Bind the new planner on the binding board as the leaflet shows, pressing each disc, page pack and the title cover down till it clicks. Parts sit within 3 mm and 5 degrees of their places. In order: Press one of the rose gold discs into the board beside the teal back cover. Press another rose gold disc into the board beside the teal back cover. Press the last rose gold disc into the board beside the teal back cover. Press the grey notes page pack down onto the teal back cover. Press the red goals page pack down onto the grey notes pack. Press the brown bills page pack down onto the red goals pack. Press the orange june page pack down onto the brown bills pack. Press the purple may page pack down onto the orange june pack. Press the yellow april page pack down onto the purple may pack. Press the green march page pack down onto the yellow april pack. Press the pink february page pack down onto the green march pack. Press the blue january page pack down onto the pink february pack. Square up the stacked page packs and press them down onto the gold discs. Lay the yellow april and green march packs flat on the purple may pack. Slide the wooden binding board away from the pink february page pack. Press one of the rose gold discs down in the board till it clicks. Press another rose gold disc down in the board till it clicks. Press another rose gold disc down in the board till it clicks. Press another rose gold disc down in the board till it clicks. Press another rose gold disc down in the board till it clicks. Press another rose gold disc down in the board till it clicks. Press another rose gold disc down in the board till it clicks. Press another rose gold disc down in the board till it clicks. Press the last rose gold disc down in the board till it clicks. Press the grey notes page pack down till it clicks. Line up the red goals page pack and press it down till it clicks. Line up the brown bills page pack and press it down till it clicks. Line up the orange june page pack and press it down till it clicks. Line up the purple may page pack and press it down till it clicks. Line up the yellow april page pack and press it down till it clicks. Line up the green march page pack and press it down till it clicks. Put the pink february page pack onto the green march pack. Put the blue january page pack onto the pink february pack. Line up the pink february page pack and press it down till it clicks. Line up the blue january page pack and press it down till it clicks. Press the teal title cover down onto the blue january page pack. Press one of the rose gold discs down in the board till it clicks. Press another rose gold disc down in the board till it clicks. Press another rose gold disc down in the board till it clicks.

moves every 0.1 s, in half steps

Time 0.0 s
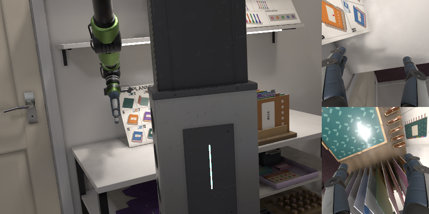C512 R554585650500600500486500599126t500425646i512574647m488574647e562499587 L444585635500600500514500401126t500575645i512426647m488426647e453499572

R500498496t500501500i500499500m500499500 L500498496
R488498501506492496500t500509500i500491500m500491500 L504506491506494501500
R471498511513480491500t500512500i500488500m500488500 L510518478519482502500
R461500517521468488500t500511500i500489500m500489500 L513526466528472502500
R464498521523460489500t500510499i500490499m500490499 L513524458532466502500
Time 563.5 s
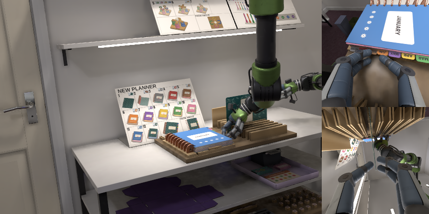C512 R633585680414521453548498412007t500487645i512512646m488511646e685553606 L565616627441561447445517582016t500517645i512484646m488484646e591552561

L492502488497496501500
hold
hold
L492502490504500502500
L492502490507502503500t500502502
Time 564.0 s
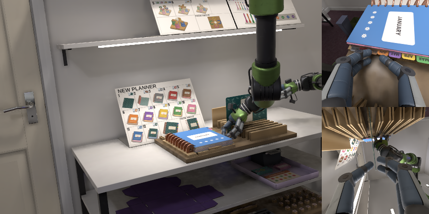C512 R633585680414521453548498412007t500487645i512512646m488511646e685553606 L565615627441561447444517581017t500517645i512484646m488484646e591552561

L494500489511504505500
L494500489511504505500
hold
L493500490503502503500
L493502492501500503500
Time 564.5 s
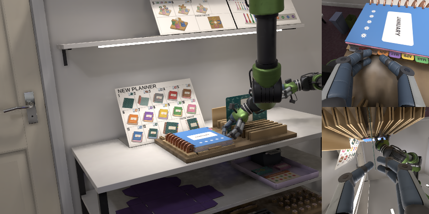C512 R633585680414521453548499412007t500487645i512512646m488511646e685553606 L565615626438563453446510584017t500518646i512484646m488484646e590553557

Li500499501
Lt500502500
Li500499501
L491500491504498502500
L493500492507498503500t500502500
L493500492509498504500i500498501
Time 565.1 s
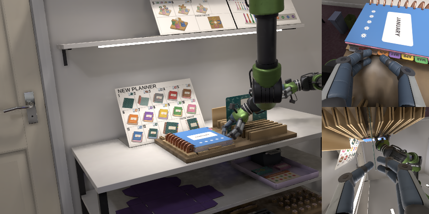C512 R633585680414521453548498412007t500487645i512512646m488511646e685553606 L565615626438563454446508584018t500518646i512484646m488484646e590553557

L493500492511500505500
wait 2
Lt500501500
Li500498501
Lt500500501i500498501
Li500498502
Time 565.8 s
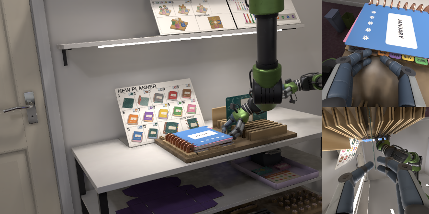C512 R633585680414521453548498412007t500487645i512512646m488511646e685553606 L565615626436564457447504584018t500518646i512484646m488484646e590554555

L494502495498500499500
L494502493495500497500
L494504493493500497500
L496504494491502496500
L496504494491502496500t500500499
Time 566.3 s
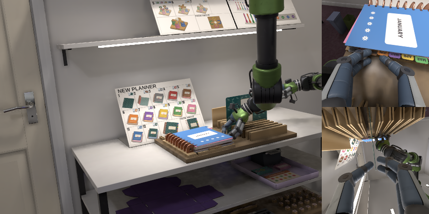C512 R633585680414521453548498412007t500487645i512512646m488511646e685553606 L565615626437563455448509585017t500518646i512483647m488484646e590553556

L496506494491502496500
L496506494491502496500t500501500i500498500
L499504493491502496500
L501502494
L504500495i500499500
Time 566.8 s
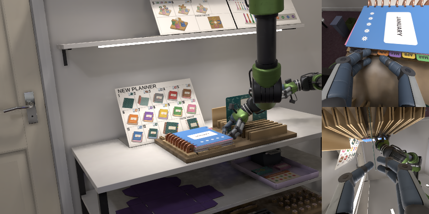C512 R633585680414521453548498412007t500487645i512512646m488511646e685553606 L565615626437561452449515585018t500518645i512482647m488484646e590553557

L509496500
L513494501
L512494503i500501499
Lt500499500
hold
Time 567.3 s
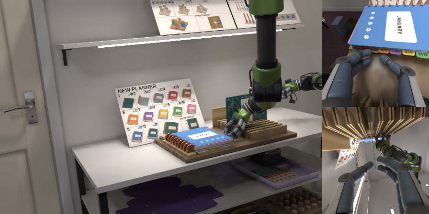C512 R633585680414521453548499412007t500487645i512512646m488511646e685553606 L567615627437561452449515585018t500518646i512483646m488484646e591553558

hold
hold
L501482498t500496500i500504500m500504500
L504466502503502499500t500495500
L507452503513510501500t500495500i500504500m500505500
L507448503524520505500t500495500i500505500m500505500
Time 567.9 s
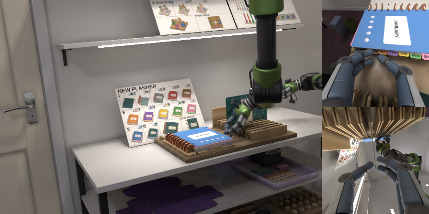C512 R633585680414521453548498412007t500487645i512512646m488511646e685553606 L568609628436563456452512587008t500513646i512487646m488488647e591553556

L503450497533524509500t500495500m500505500
L499454493538524513500t500495500i500505500m500505500
L492462490540522514500t500495500i500505500m500505500
L485468489541522517500t500496500i500505500m500504500
L480472491542522515500t500499500i500501500m500501500
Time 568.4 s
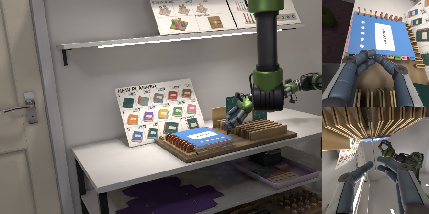C512 R633585680414521453548499412007t500487645i512512646m488511646e685553606 L567601627425565487468482593000t500506646i512494647m488494647e587556539

L475474493542522515500t500491496i500506497m500507497
L471478496541524512500t500482490i500513493m500514493
L467480496540526509500t500473482i500521489m500522488
L463484499539528507500t500480487i500516492m500517491
L460488501536532503500t500487492i500510495m500512494
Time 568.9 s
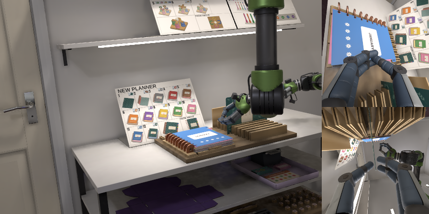C512 R633585680414521453548498412007t500487645i512512646m488511646e685553606 L560596628421559519487453588000t500499642i512497645m488498645e581555522

L459494503531536499500t500495497i500504498m500505497
L457502502526540492500t500501501i500499501m500499500
L456508500518540484500t500503501i500498501m500498501
L458514496513540477500i500498501
L460514495507536470500t500502500
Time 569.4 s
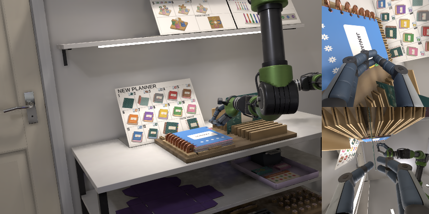C512 R633585679414521453548499412007t500487645i512512646m488511646e685553606 L551597629437560549505440580000t500503643i512495646m488496646e584551506

L462510496503534464500
L463502499501532461500
L462492500499530460500m500499500
L461488499492526459500
L458486496485522460500
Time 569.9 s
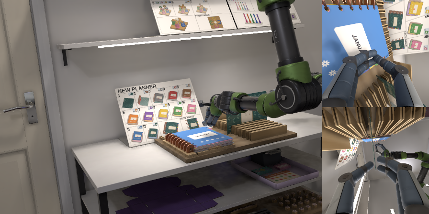C512 R633585680414521453548498412007t500487645i512512646m488511646e685553606 L543597630469575559505440580000t500503643i512495646m488496646e599550507

L459492492478518461500
L463498490471512462500
L469502490465506466500
L473506492461498471500
L479506493458492476500
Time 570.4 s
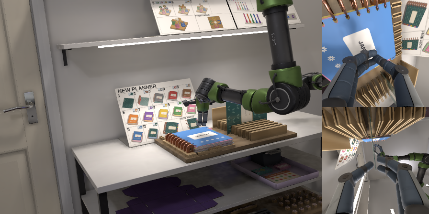C512 R633585680414521453548498412007t500487645i512512646m488511646e685553606 L537598628493591540497459591000t500503643i512495646m488496646e597554521

L483506494456488480500t500501500
L487502494457482484500
L492500494458480487500i500501500
L495496491458476492500i500501500
L499496488460478495500i500501500
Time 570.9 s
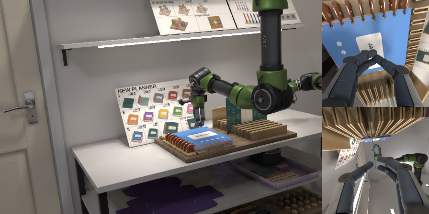C512 R633585680414521453548498412007t500487645i512512646m488511646e685553606 L534599626499600509481491598000t500504643i512495646m488496646e588556532

L501506489470484497500i500499500
L502522492i500499500
L502536496i500499500
L501542498i500501500
L501538498
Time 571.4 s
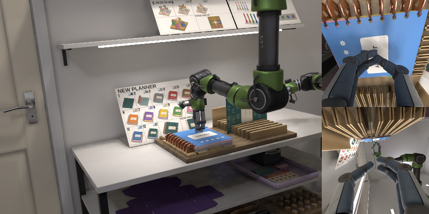C512 R633585679414521453548499412007t500487645i512512646m488511646e685553606 L534605625500600499476500597000t500504643i512495646m488496646e585556536

L501528498
L501516498
L501506498
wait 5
L500498500
hold
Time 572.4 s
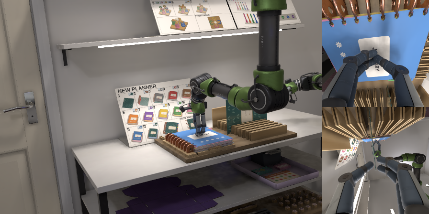C512 R633585680414521453548498412007t500487645i512512646m488511646e685553606 L535607625500600500476500597000t500504643i512496646m488496646e585556535

hold
hold
L501502498500498500500
L503504497
L503508497501498498500
L503508499
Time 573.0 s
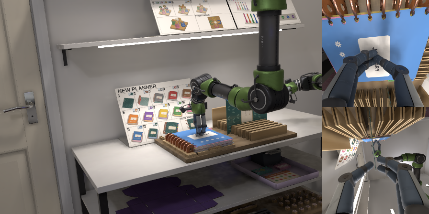C512 R633585680414521453548498412007t500487645i512512646m488511646e685553606 L535608625500600500475500597000t500504643i512496646m488496646e585556535

L501508498
hold
L501508498
L501508498500500500500
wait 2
L499510497m500498501
L499512497t500501500
hold
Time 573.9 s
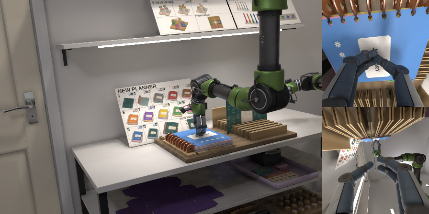C512 R633585679414521453548499412007t500487645i512512646m488511646e685553606 L535609625500600500475500597000t500504643i512496645m488497645e585556535

hold
hold
L500514500
L501516498
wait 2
L501518498
L501520498
hold
Lt500490495i500508497m500506497
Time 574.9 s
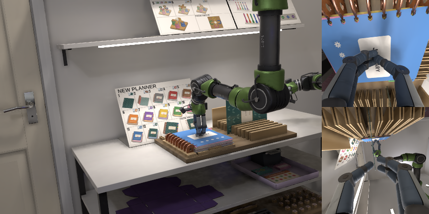C512 R633585679414521453548499412007t500487645i512512646m488511646e685553606 L535609625500600500475500597000t500504643i512496645m488497645e585556535

Lt500480488i500516493m500515493
Lt500475484i500520490m500519490
hold
L499518502t500479486
L499520502t500480487i500518491m500518491
L499522502
Lm500518491
Lt500480487m500519491
Lt500483489i500515493m500516493
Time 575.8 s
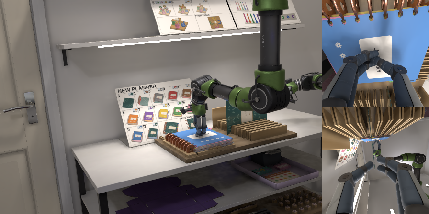C512 R633585679414521453548499412007t500487645i512512646m488511646e685553606 L535609625500600500475500597000t500498640i512498643m488499643e585556535

Lt500488493i500511496m500512496
Lt500494496i500506498m500507498
Lt500500499i500501501m500502501
L499524502t500505502i500496502m500497502
L500528500t500505503i500496503m500496503
L500528500t500504502i500496503
Lt500504502
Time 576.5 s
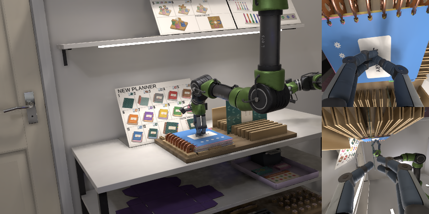C512 R633585679414521453548499412007t500487645i512512646m488511646e685553606 L535609625500600501475499597000t500501642i512497644m488497644e585556535

Lt500494496i500504499m500505499
Lt500483489i500513494m500514494
Lt500478485i500518491m500519491
Lt500480487
L499528502
Lt500482488
L499530502
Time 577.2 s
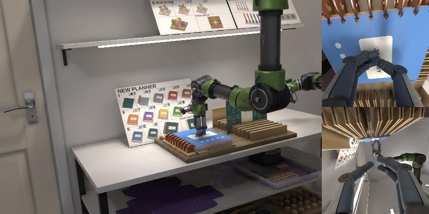C512 R633585679414521453548499412007t500487645i512512646m488511646e685553606 L535610625500600501475499597000t500497639i512499642m488499642e585556535

Lt500481488
Lt500486492i500512495m500513495
Lt500492496i500508498m500509498
Lt500491495
Lt500481487i500516492m500517492
L499532502i500517492m500518492
L499534502
Lt500481488
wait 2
L498536504
L498540504
hold
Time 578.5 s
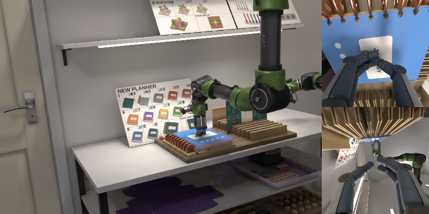C512 R633584679414521453548499412007t500487645i512512646m488511646e685553606 L535610625500600501475499597000t500496640i512499642m488499642e585556535

hold
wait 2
L499542502
L499546502
hold
hold
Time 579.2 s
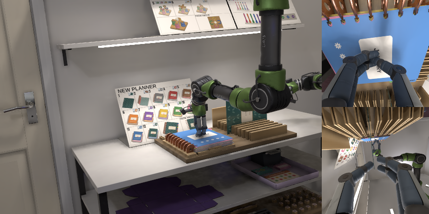C512 R633584679414521453548499412007t500487645i512512646m488511646e685553606 L535610625499600501475499597000t500496640i512499642m488500642e585556535

hold
hold
hold
L498530499
L498518499
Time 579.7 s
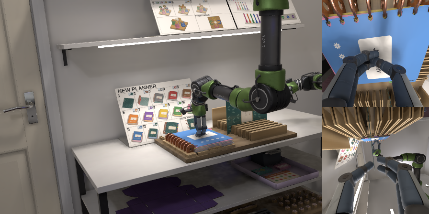C512 R633584679414521453548499412007t500487645i512512646m488511646e685553606 L535610625499600501475499597000t500495639i512500641m488501641e585556535

L498508499
L498498499
L500492500
L500484500i500516492m500516492
L501476498
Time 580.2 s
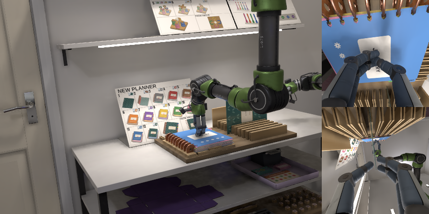C512 R632585680414521453548498412007t500487645i512512646m488511646e685553606 L535609625500600500475500597000t500496641i512500643m488502643e585556535

L502472496
L502480496m500515491
hold
hold
Lt500486491i500511494m500511494
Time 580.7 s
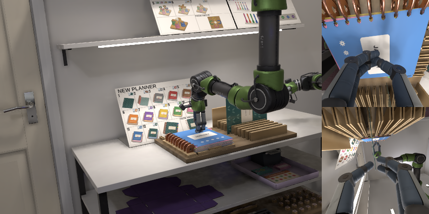C512 R633585680414521453548498412007t500487645i512512646m488511646e685553606 L535605625500600500475500597000t500497641i512501643m488502643e585556535

Lt500491495i500506497m500506497
Lt500497498i500502500m500502500
Lt500503501i500497502m500497502
Lt500506502i500495502m500495502
Lt500506502m500495502
Lt500506502i500495502m500495502
Lt500518506i500482507m500479508
Lt500549510i500456509m500456510
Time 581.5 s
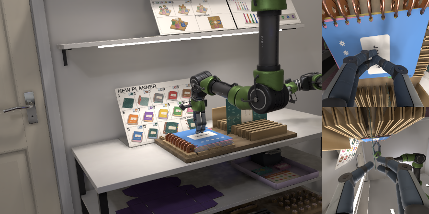C512 R633585680414521453548498412007t500487645i512512646m488511646e685553606 L535605625500600500475500597001t500508645i512489649m488490649e585556535

Lt500572505i500433503m500434505
Lt500558497i500449498m500450498
Lt500531494m500471495
Lt500514495i500490496m500488495
Lt500506498i500491496m500490495
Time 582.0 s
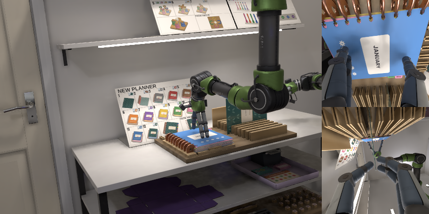C512 R633585680414521453548498412007t500487645i512512646m488511646e685553606 L535605625500600500475500597126t500575646i512430650m488433651e585556535

Lt500503499i500492496
L501498498500502500500t500498500i500498498m500494496
L506496496497508501500t500492503i500505501m500499498
L513492495496518500500t500497500i500503500m500497496
L522488495491528500500t500491503i500507502m500504499
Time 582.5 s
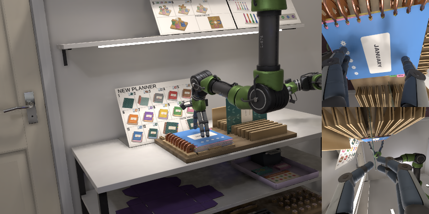C512 R633585680414521453548498412007t500487645i512512646m488511646e685553606 L536605625500600498481502598124t500571647i512429648m488432649e585556535

L528484493487536500500t500482504i500514503m500511501
L532482493485542500500t500502499i500499499m500497498
L533482491485544500500t500499500i500500499m500499500
L535482492485544500500t500511496i500492497m500491497
L533482491485542500500m500495498
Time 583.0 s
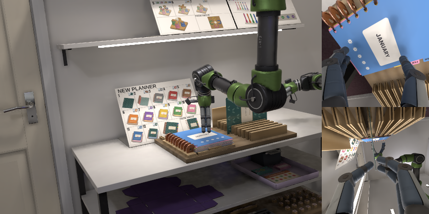C512 R633585680414521453548498412007t500487645i512512646m488511646e685553606 L543601623497599488511513599120t500568647i512431648m488431648e584556537

L532484493485542500500
L528486493485542500500
L522490495485544500500
L517492497483544499500
L513494500483544499500
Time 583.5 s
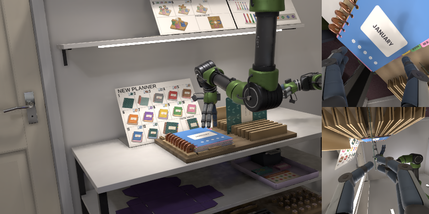C512 R633585680414521453548498412007t500487645i512512646m488511646e685553606 L548599622491597478542524588126t500572645i512429647m488429647e582556541

L511496501484542501500
L509498500484542501500
L509498500485542500500
L509496500485544500500
L509496500485544500500
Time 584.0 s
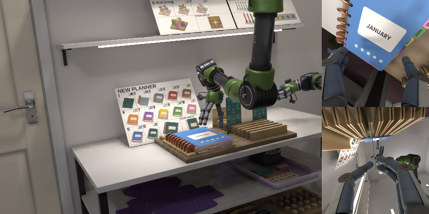C512 R633585680414521453548498412007t500487645i512512646m488511646e685553606 L550598622483594471567533567126t500572645i512429647m488429647e580555548

L509498500485542500500
L509502500487538500500
L505512498489526499500
L502526496494516499500
L498536495
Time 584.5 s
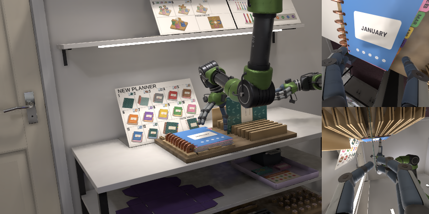C512 R633585680414521453548498412007t500487645i512512646m488511646e685553606 L551601622476591468579538548126t500572645i512429647m488429647e579554551

L497540497
L497536497
L499528497
L499518497
hold
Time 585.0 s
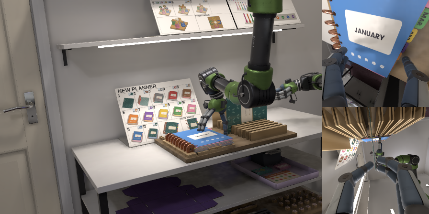C512 R633585680414521453548498412007t500487645i512512646m488511646e685553606 L550607622476591468580538547126t500572645i512429647m488429647e580554551

hold
hold
L495498497
L491496496
L489498495
L489498495
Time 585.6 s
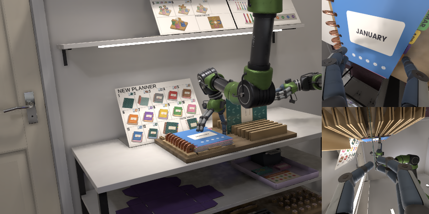C512 R633585680414521453548498412007t500487645i512512646m488511646e685553606 L549607622476592468580538547126t500572645i512429647m488429647e579554551

hold
hold
hold
L504500500
L510498502
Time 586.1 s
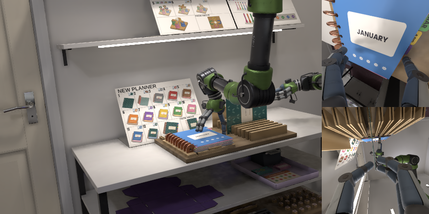C512 R633585680414521453548498412007t500487645i512512646m488511646e685553606 L549607622476592468580538547126t500573645i512429647m488429647e579554551

Lt500499501
L506498501
hold
hold
hold
L503484499t500493500i500507500m500508500
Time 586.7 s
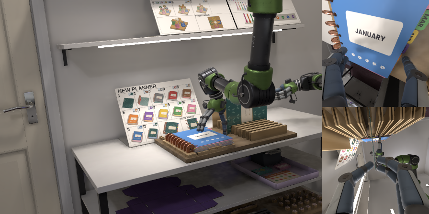C512 R633585680414521453548498412007t500487645i512512646m488511646e685553606 L550607622476591468580538547126t500572646i512429647m488429647e579554551

L506468501t500489500i500511500m500512500
L506454501t500490499i500511499m500511499
L504452500504498502500t500490499i500510499m500511499
L505462503516496503500t500490500i500511500m500511500
L507476503531494503500t500488500i500512500m500513500
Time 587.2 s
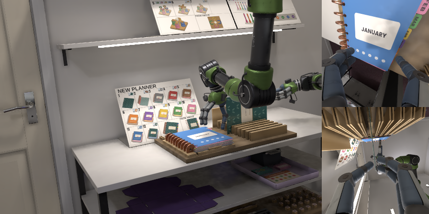C512 R633585680414521453548498412007t500487645i512512646m488511646e685553606 L551599623475593472579536550091t500555646i512447647m488448646e580555550

L504490500543494502500t500488500i500512500m500513500
L498496495547494499500t500489500i500512500m500512500
L492498490549496498500t500489500i500512500m500512500
L491496487550498497500t500488500i500512500m500512500
L489496486549498498500t500488500i500512500m500512500
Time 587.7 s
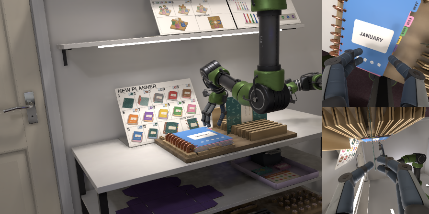C512 R633585679414521453548498412007t500487645i512512646m488511646e685553606 L550598623477597505577515562055t500537646i512465647m488466646e586556534

L491494487549498498500t500488500i500512500m500512500
L493492490548496500500t500488500i500512500m500512500
L497488492549494503500t500487500i500512500m500512500
L500486496548492505500t500496499i500503500m500502500
L502486496548490507500t500486495i500511497m500510497
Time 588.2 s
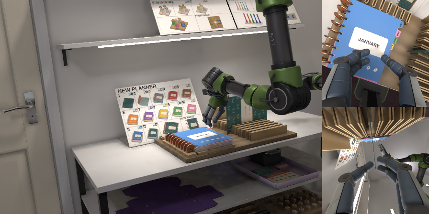C512 R633585679414521453548498412007t500487645i512512646m488511646e685553606 L549596622475589538575493566026t500522645i512479647m488480647e596554519

L503486499547488508500t500497499i500502499m500502499
L504486500545484512500t500487496i500510497m500510497
L505488498542480513500t500502502i500500501m500500501
L508490497542476515500t500496499i500504499m500504499
L507494494536472517500t500487494i500511496m500511496
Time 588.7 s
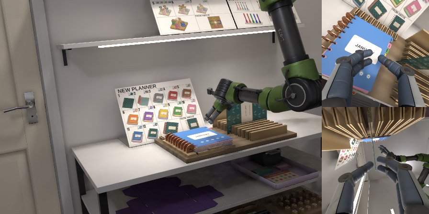C512 R633585680414521453548498412007t500487645i512512646m488511646e685553606 L550593623462571559567477571010t500513643i512486645m488487645e604549506

L507498494534470518500t500503502i500498502m500497502
L505502494530466520500i500495503
L503506493527464523500t500511505m500492503
L503504495524462524500
L503502497520460523500
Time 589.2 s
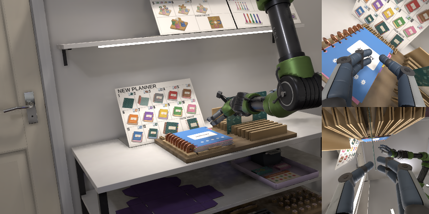C512 R633585680414521453548498412007t500487645i512512646m488511646e685553606 L550593622437551559552470580017t500517646i512484647m488484646e596546495

L505498503517458521500i500499500
L508496506513456519500
L511494509508454517500
L513496510505452513500
L517498510498452508500
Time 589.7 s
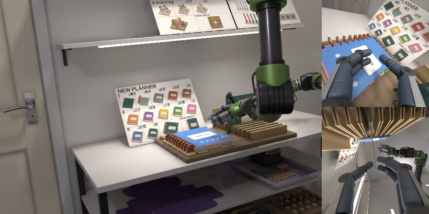C512 R633585680414521453548498412007t500487645i512512646m488511646e685553606 L552592624416537538528469591018t500518646i512483647m488483646e580550503

L521502512494452504500
L524504511487452499500
L525508512483454494500
L525512514478456490500
L524516515476458485500
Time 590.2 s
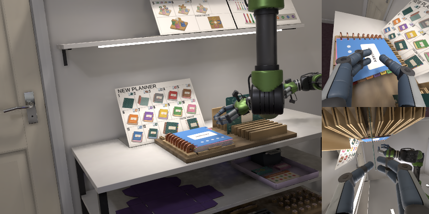C512 R633585680414521453548498412007t500487645i512512646m488511646e685553606 L557594626409541504495479598018t500518646i512483647m488483646e582555524

L523518517473462481500
L524520520472464479500
L525526522473466477500
L526532525474466475500
L531548523474468475500
